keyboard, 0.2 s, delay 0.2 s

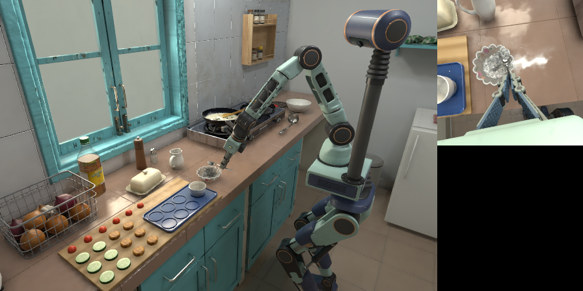R 25 669 1222, -33 90 27, 48 -9 87, 6. Base. Camera 750, 0 42 91, 100 0 0

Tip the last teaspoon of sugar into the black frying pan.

> a1 r38 w24 e5 j1 x6
